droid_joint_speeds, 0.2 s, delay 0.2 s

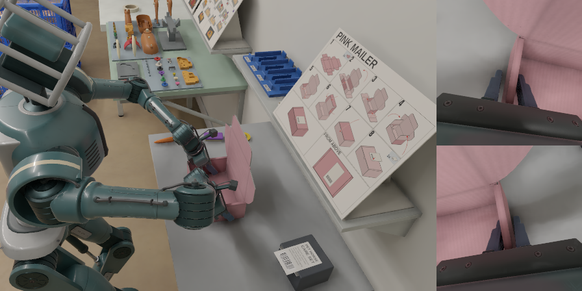R joints 96 23 -127 104 -132 57 -77, 517 -101 25, 54 -2 -84, -2 -100 1, 18. L joints 60 36 -82 105 33 -75 71, 521 124 25, 54 0 -84, -3 -100 -2, 28. Torso joints 378. Base. Camera 215 -849 981, 24 73 -64, 96 -26 6

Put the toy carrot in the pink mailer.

[0.29, 0.39, 0.36, 0.00, 1.14, 0.04, -0.19, 0.31, 0.19, 0.40, 0.28, 0.57, 0.53, -0.39, -0.08, 0.44, 0.002, 0.000, 0.000, 0.00]
